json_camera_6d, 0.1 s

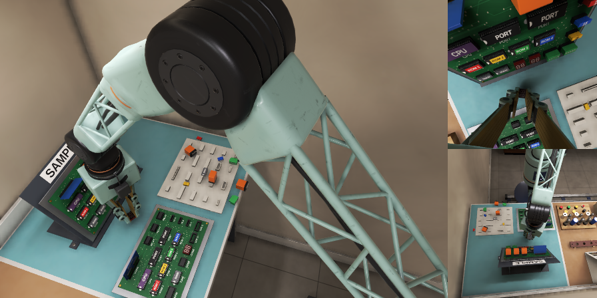R -283 192 963, 1 64 77, 73 -53 43, 18. Camera 907, -1 -64 -77
{"arm": {"position": [-0.283, 0.192, 0.963], "rotation": [-0.686, -0.557, 0.468, 0.728, -0.532, 0.433], "gripper": 0.018}}

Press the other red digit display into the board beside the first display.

{"arm": {"position": [-0.267, 0.189, 0.939], "rotation": [-0.809, -0.448, 0.380, 0.587, -0.627, 0.512], "gripper": 0.008}}
